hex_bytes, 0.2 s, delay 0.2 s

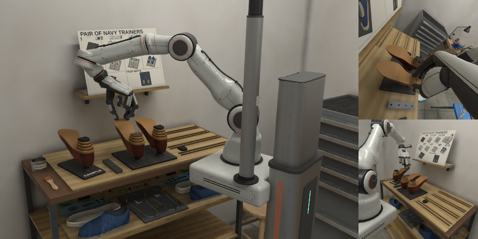R -259 485 1667, 0 100 1, 96 0 29, 24, tips 21 47 176, 33 90 178, 9 96 178, -15 61 80, -31 59 72. Base. Camera 717, 0 29 96, 100 0 0

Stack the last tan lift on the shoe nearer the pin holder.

7D68928068057FFAC6EDE800800800800800800800800800800800800800800800800800800
